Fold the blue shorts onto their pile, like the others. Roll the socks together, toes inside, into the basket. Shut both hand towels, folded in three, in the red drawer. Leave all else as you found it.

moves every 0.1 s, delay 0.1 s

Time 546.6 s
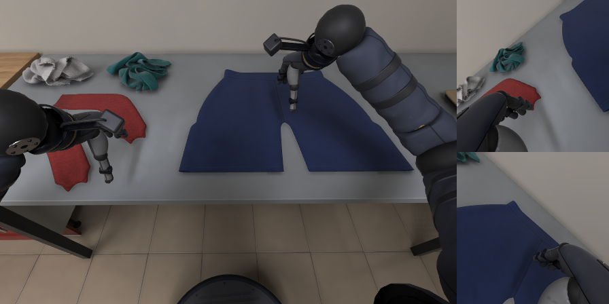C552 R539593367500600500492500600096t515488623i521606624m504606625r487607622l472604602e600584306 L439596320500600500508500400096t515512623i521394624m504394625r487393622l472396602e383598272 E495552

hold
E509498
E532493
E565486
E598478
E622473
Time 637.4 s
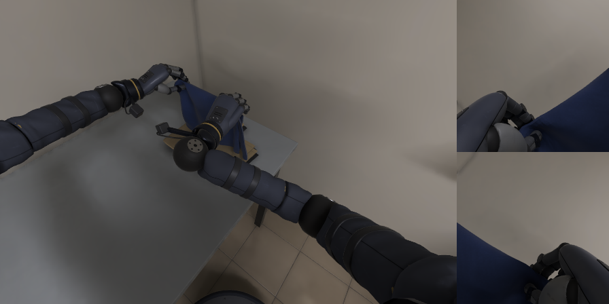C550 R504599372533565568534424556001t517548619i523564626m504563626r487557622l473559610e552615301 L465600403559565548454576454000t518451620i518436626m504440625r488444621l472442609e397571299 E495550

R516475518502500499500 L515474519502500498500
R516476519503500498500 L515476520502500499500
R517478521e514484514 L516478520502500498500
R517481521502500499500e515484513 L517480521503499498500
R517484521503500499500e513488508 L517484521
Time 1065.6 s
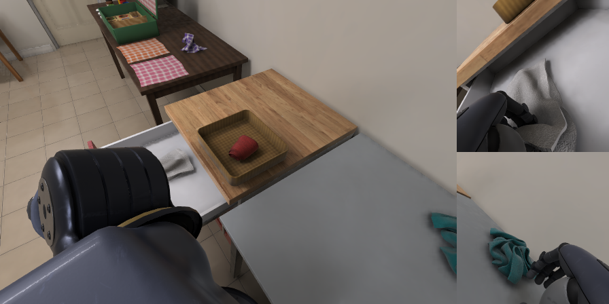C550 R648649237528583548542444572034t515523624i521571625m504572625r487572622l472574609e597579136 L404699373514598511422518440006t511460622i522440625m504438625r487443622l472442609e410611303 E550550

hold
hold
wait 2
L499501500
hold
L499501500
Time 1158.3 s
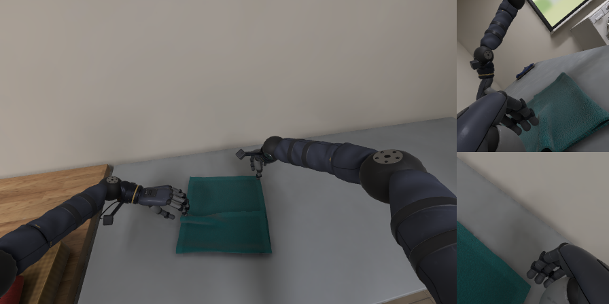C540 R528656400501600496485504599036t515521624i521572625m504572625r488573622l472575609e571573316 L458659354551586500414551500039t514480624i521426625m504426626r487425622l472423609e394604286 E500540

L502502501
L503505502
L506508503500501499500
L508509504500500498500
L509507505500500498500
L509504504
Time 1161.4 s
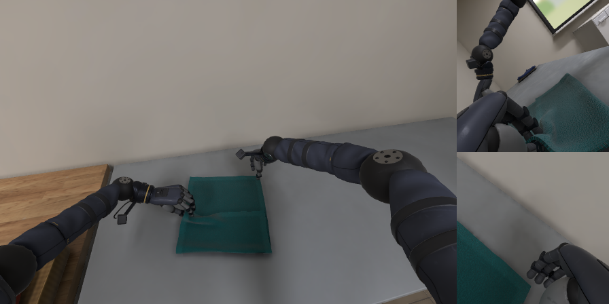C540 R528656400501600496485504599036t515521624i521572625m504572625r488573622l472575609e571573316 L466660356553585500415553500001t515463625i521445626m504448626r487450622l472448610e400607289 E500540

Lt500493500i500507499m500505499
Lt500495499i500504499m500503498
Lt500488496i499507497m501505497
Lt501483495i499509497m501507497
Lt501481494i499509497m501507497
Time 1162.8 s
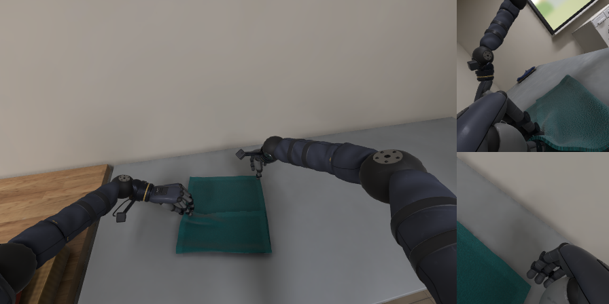C540 R528656400501600496485504599036t515521624i521572625m504572625r488573622l472575609e571573316 L466658357553585499415553502000t515464626i521449626m504450627r487454622l473451610e400605290 E500540

L500488501500503500500
L501488501
L502489501500502500500
L502491501500502500500
L503494500
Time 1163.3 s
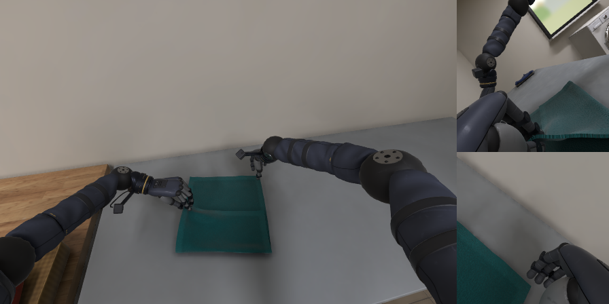C540 R528656400501600496485504599036t515521624i521572625m504572625r488573622l472575609e571573316 L466651358553585497415553505000t515464626i521449626m504450627r487454622l473451610e400603292 E500540

L502497500500501500500
L500499500
hold
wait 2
L500502501
L499505502500499500500
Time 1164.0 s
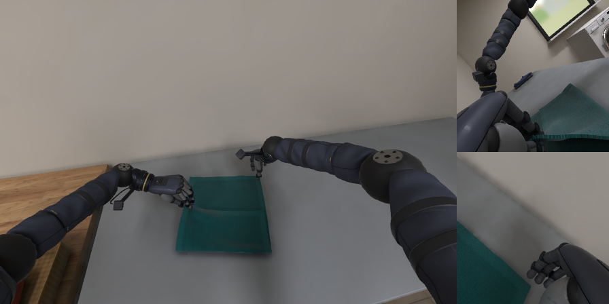C540 R528656400501600496485504599036t515521624i521572625m504572625r488573622l472575609e571573316 L467650358553585496416553506000t515464626i521449626m504450627r487454622l473451610e400603293 E500540

L499509502500498500500
L499512502500498500500
L500514502500498500500
L500514502500498500500e505502502
L499513502500498500500
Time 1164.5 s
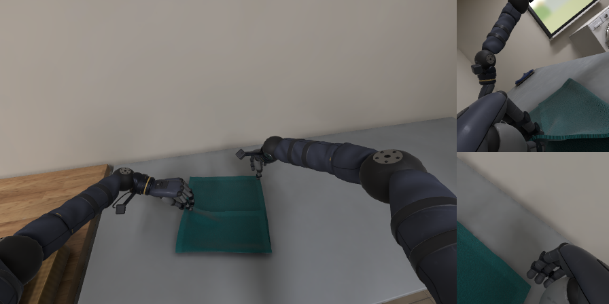C540 R528656400501600496485504599036t515521624i521572625m504572625r488573622l472575609e571573316 L467657359553585498415553503000t515464626i521449626m504450627r487454622l473451610e403605293 E500540

L499513502
L499514501500498500500
L499513500
L499510500
L500507500500499500500r500499500
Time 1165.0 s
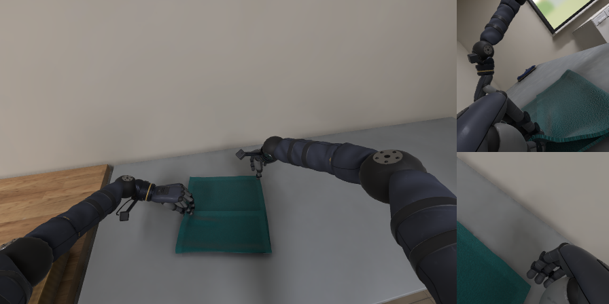C540 R528656400501600496485504599036t515521624i521572625m504572625r488573622l472575609e571573316 L466664360553585499415553501000t515464626i521449626m504450627r487454622l473451610e406607293 E500540

L503502500t501487495i499504498m500503497r500496500l499496500
L505498500t500491497i499501499m500500498r500495500l499495500
L503497500t500503498i500490500m500490498r500486500l499484501
L499497500t500496499i500493501m500496499r500494500l500495500
L496498500t500505499i500488498m500488499r500490500l501493499
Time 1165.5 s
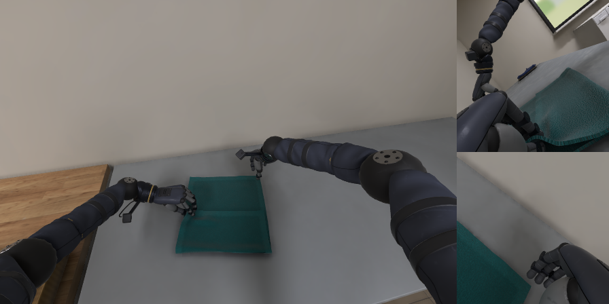C540 R528656400501600496485504599036t515521624i521572625m504572625r488573622l472575609e571573316 L467664360553585500415553500004t515464624i521445626m504445625r487444622l472441610e406608293 E500540

L494498500t500502500i500496499m500496500r500497500
L493498499t500510500i500490499m500489500r501491499l500490500
L492498499t500504500i500497500m500497500r500496500l500494500
L490498500t500510500i500492500m500492500r500490500l500490500
L489498500
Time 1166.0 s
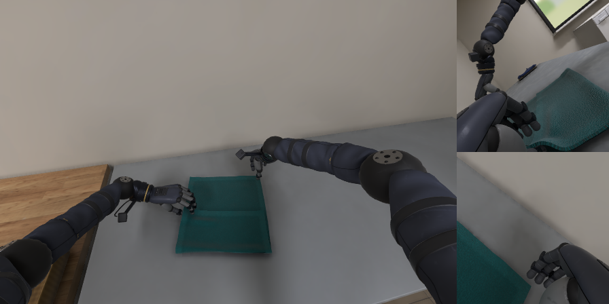C540 R528656400501600496485504599036t515521624i521572625m504572625r488573622l472575609e571573316 L464663360553585500415553500022t515471624i521434625m504434625r488435621l472433609e404607292 E500540

L493499500
hold
L500500500
L500500500
L499499500500500501500i500499500m500499500l500499500
L495493501500498502500
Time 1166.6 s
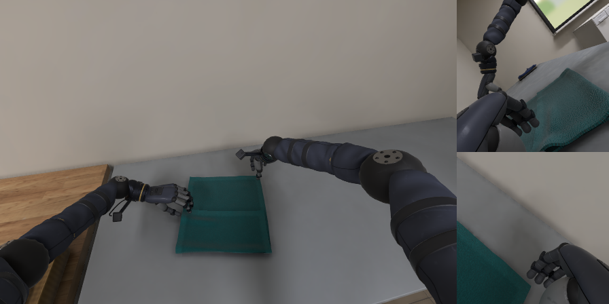C540 R528656400501600496485504599036t515521624i521572625m504572625r488573622l472575609e571573316 L461663360553585500415553500034t515478624i521429625m504429625r487428622l472426609e403607292 E500540

L491486503500496504500t500501500i500499500m500499500r500499500l500499500
L490483506500493505500
L492483509499491506500e481486495
L496486513498487506500e484486497
L499489516498485506500
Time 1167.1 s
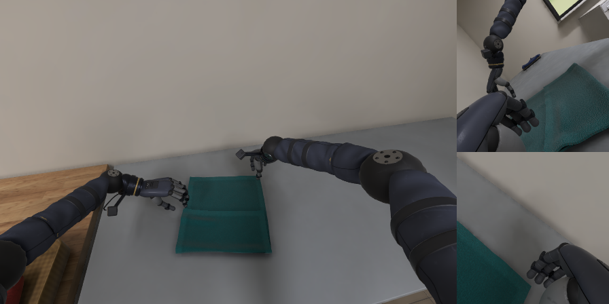C540 R528656400501600496485504599036t515521624i521572625m504572625r488573622l472575609e571573316 L456655364545589505412545489036t515479624i521428625m504428625r487427622l472426609e394601289 E500540

L501491517497484506500
L502492518497483506500
L504493518498484506500
L505494519498484507500
L505495518498483507500
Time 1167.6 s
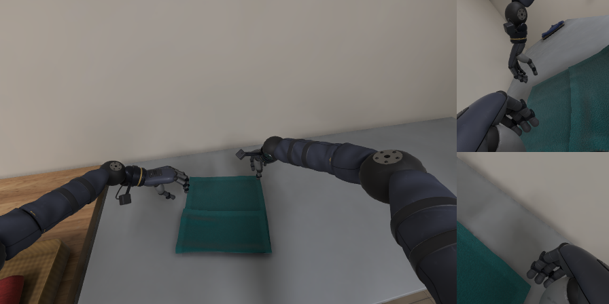C540 R528656400501600496485504599036t515521624i521572625m504572625r488573622l472575609e571573316 L457652374531594512415533459036t515479624i521428625m504428625r487427622l472425609e392595291 E500540

L505496518498483506500
L505498517497484506500e503478513
L506498516497484505500e506475517
L505499516496484504500
L505500515495484504500
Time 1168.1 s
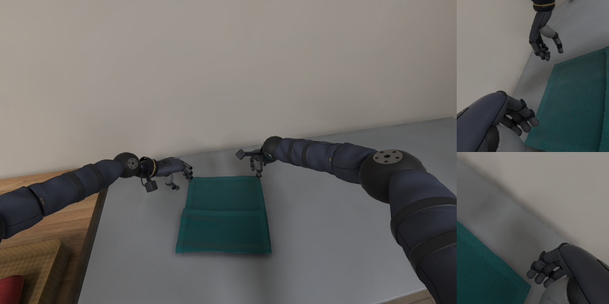C540 R528656400501600496485504599036t515521624i521572625m504572625r488573622l472575609e571573316 L459650383517597514427523435036t515479624i521428625m504428625r487427622l472425609e393585297 E500540

L505501515494483503500
L505502515494483503500
L505503515494483503500
L505504515494483503500
L506505514495483503500
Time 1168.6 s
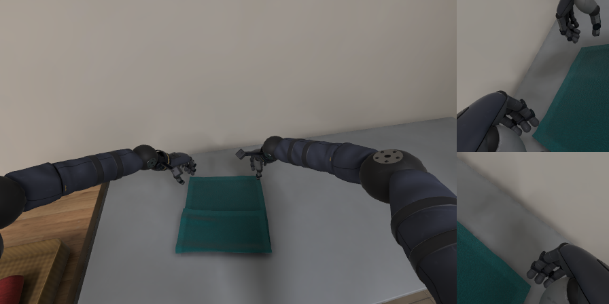C540 R528656400501600497485504599036t515521624i521572625m504572625r488573622l472575609e571573316 L461651392507600507452509413036t515479624i521428625m504428625r487427622l472425609e405577307 E500540

L506506513495483503500
L506506512495485503500
L505506511496487503500
L504505509497489502500e522500509
L503504506497492502500
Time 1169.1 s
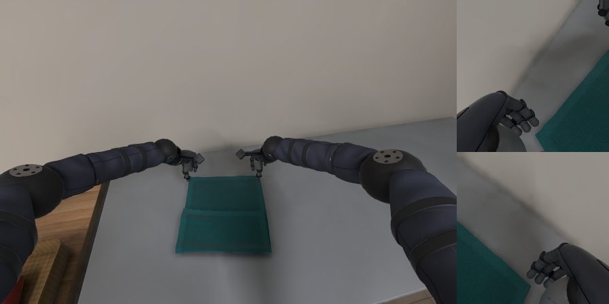C540 R528656400501600496485504599036t515521624i521572625m504572625r488573622l472575609e571573316 L464655398501600499478499402036t515479624i521428625m504428625r487427622l472425609e418578313 E500540

L501502503498496501500
hold
hold
hold
R500502502 L501502502
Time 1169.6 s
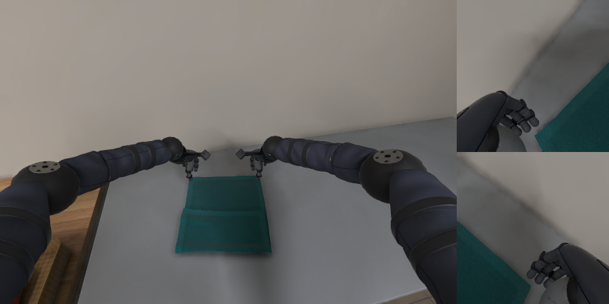C540 R528656400501600496485504599036t515521624i521572625m504572625r488573622l472575609e571573316 L465656399500600496484496401036t515479624i521428625m504428625r487427622l472425609e420578313 E500540

R500505505 L501505505
R499510507 L501510507
R498512509 L499513509
R499514508 L500514508
R499514506 L500514506
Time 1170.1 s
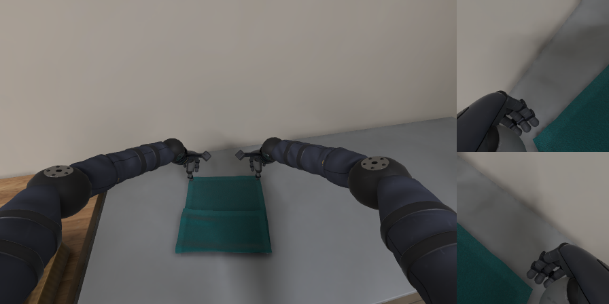C540 R527660404501600496485504599036t515521624i521572625m504572625r488573622l472575609e564580316 L465660403500600496484496401036t515479624i521428625m504428625r487427622l472425609e427583314 E500540

R500515503 L500515503
R500514501 L500514502
R500511500 L500511501
R500507501t500501500r500498500l500498500 L500508500t500498500i500502500m500502500r500503500l500502500
R500504500t500506499i500498500m500499500r500495500l500494500 L500504500t501495499m500501500r500506500l500505500
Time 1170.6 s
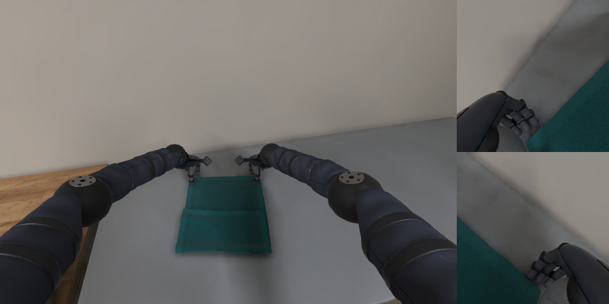C540 R528667405501600496485504599036t515521624i521572625m504572625r488573622l472575609e558587314 L465668404500600496484496401035t515479624i521428625m504428625r487427622l472426609e433588313 E500540

R500501500501500500500t501512498i500494499m500497499r500495500 L500501500501500500500t500496500i500502500m500503500r500503500l500503500
Rt502518496i500491498m500495499r500496500 Lt501497500m500501500r500504500l500504500
R500501501t501515496i500492498m500495499r500497500l501497500 L500502500t501491498i500504499m500502499r500503500l500503500
R500501501501500500500t501510497i500494499m500495499r500497500l501497500 Lt501484496i500508498m500504499r500504500l500504500
Rt500505499i500496500m500496500r500496500l500496500 L500501500501500500500t502484496i500508498
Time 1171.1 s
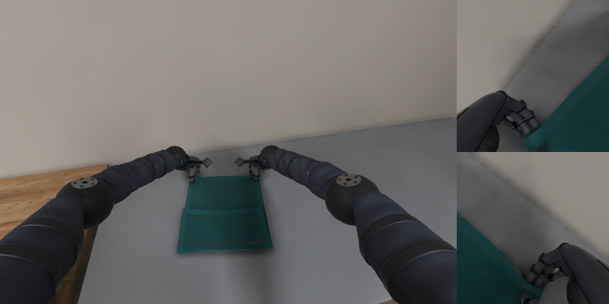C540 R527668405501600497485503599014t516537621i521563624m504568624r488567622l472569609e558587314 L465668404500600497484497401029t515475624i521431625m504431625r487433622l472431609e433588313 E500540

R500500500t500503500i500497500m500497500 Lm500504499
Rt500503500i500497500m500497500r500497500l500497500 L499500500t501493499i500504500m500504500r500502500l500502500
Rt500504499i500496499m500497499r500497500l500497500 L499500500501500500500t500496499i500503500r500503500l500503500
R500500500501500500500t500505499i500496499m500497500r500497500l500497500 L500500500t500496499i500503500m500503500r500503500l500503500
Ri500495499m500497500r500497500l500497500 Lt500496499i500504499m500503499r500503500l501504500
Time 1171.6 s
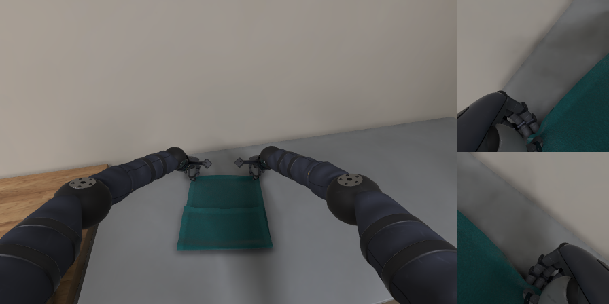C540 R527668405501600498485502599004t516542621i521560624m504562624r488561622l472563609e559587314 L465668404500600498484498401005t517459620i521440623m504437624r487438622l472436609e431588313 E500540

Rt500505499 Lt500496499m500503499r500503500
R500500500501500501500t500506498m500497499r500498500l500498500 L500500500501500500500t500496499i500504499
Ri499494498m500497499r500498500l500498500 Lm501503500r500502500l500501500
Rt500507498i499493498m500496499 Lt500496499l500501500
Li499505499r500501500
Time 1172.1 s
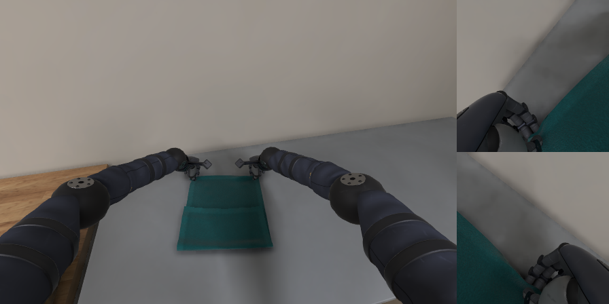C540 R527668405500600500484500599003t516542621i521559624m504560624r488557622l472559609e560586314 L465668404500600499484499401002t517457621i521441624m504439624r487441622l473439609e431588313 E500540

Rr500499500l500499500 Lt500495499m500503500r500501500l500502500
Rt500508497i500492498r500498500 Lr500501500
Rm501496499l500499500 Lt500494498i500506498m500503499r500502500l500502500
Lt500493498m500504499r500502500l500502500
Rl500499500
Rt500509497r500499500 Li500507498
Lr500501500l500501500
Rm500496499l501499500 Lt500493497i500508498
R500500499i499491497 L500500500501500500500m500504498r500501500
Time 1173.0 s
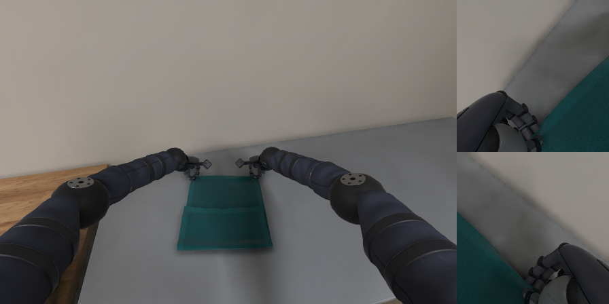C540 R527668405500600500484500599002t517542622i521559625m504559625r488554622l472557609e560586314 L465668404500600499484499401001t517457622i521441625m504441625r487445622l472443609e431588313 E500540

R500497499501500500500 L500497499t500492497r500501500
R500493499t500510496m500495498r500499500l500499500e507488502 L500494499501500500500
R500491499502500500500i500491497 L500491499502500499500l500501500
R500490499 L499491498
R500491498501500500500 L499491498501500500500i499508497
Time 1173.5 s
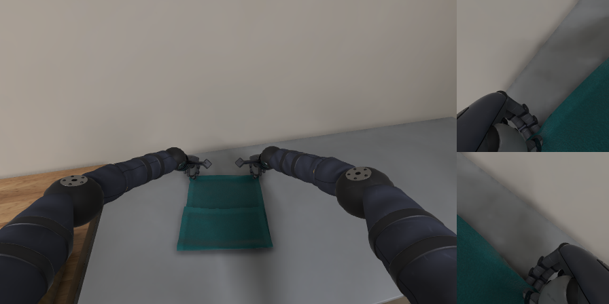C540 R527666405500600502484498599002t516542622i520559625m504559625r488554622l473556609e563582315 L465666404500600502484502401000t517457622i521442625m504442624r487446622l472444609e427586313 E500540

R500491498501500500500 L500491498501499500500
L501494499
R501498500
hold
hold
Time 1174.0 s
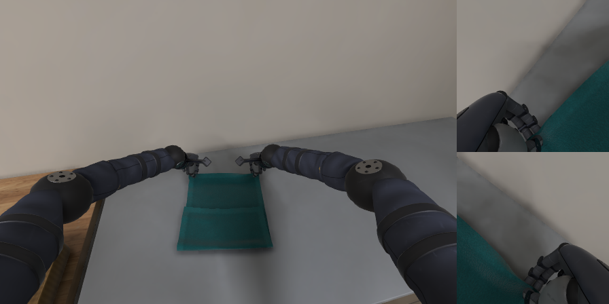C540 R527662404500600503484497599002t516542622i521559625m504559625r488553622l473555609e566579316 L465662403501600503485503401000t517457622i521442625m504442624r487446622l472444609e424584313 E500540

hold
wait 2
R500495497501500500500 L500495497501500500500e493492499
R500490493503500501500 L500490494503500500500e486488499
R501485490504500501500e523488498 L499485490504500499500e479487498
R501482487504500501500 L500482486504500499500
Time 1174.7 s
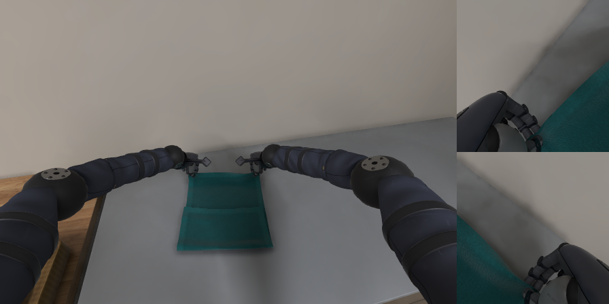C540 R528660402499600506484494599002t516542622i521559625m504559625r488553622l473555609e572575315 L465660401501600506485506401000t517457622i521442625m504442624r487446622l472444609e419580312 E500540

R501480484505500501500 L500479484504500499500
R500479481505500501500 L500480481505500499500
R500480479506500501500 L500480479506500499500
R501481478506500501500 L501481477507501499500
R501483476506500501500 L501483476506501499500
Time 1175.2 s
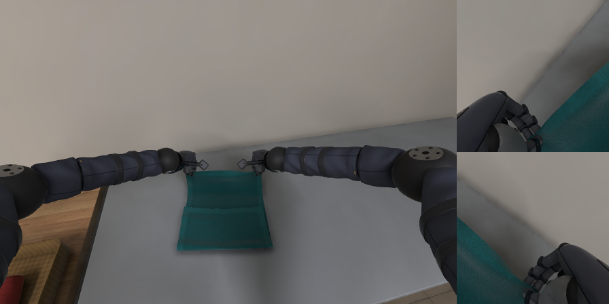C540 R528649393498599516485483597002t516542622i521559625m504559625r488553622l473555609e588569312 L465649392503599516485517403000t517457622i521442625m504442624r487446622l472444609e404575307 E500540

R501485475506500501500 L500486475506500499500e478497487
R501490475506499501500 L500490474506500499500
R501492474506499501500e518503490 L501492473506500499500
R500493472506500501500e517502490 L501493472506500499500
R500494471506500501500e515505490 L500494471506500499500
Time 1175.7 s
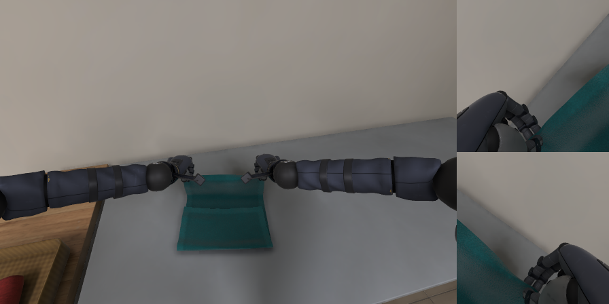C540 R528642379496596528485471595001t516543622i521559625m504559625r488553622l473555609e599569306 L465642378505596529485529405000t517457621i521442625m504442624r487446622l472444609e393577300 E500540

R501497471506500501500e515508489 L500497470505500499500
R501498472505500501500e513507490 L501498471505500499500
R501501473e510505492 L501501472
R501505473e508505493 L500504474
R500509474e506508494 L500508474499500500500
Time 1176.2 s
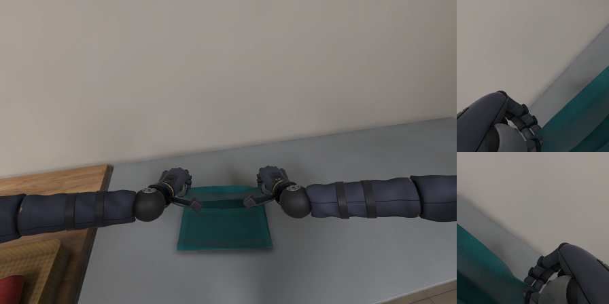C540 R528641364494593536486463592001t516543622i521560625m504559625r488553622l473555609e606573301 L465641362506593536485537408000t517457621i521442625m504442624r487446622l472444609e387580293 E500540

R500512475499500500500e505508495 L501512473
R501514475498500500500 L501514474498500500500
R501515476498500500500 L500516476
R501516477498500499500 L500516478498500501500
R501517479497500499500 L501516479497500501500
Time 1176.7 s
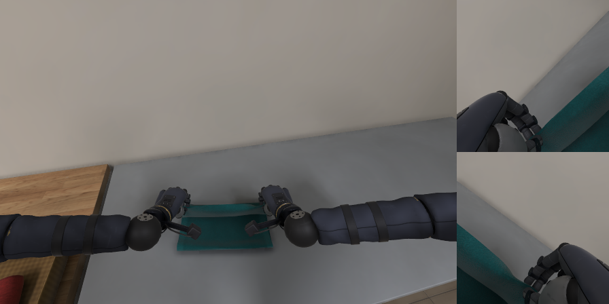C540 R529648350494594534485465593001t516543622i521559625m504559625r488553622l473555609e608578298 L466648348506594534485535407000t517457621i521442625m504442624r487446622l472444609e385585289 E500540

R500518481497500499500e500509498 L501518480497500501500
R500520482497500500500e498509499 L501520481497500500500
R500520484497500500500 L501520483497500500500
R500518486497500499500 L500519486497500500500e502506499
R500515489 L500515490498500501500
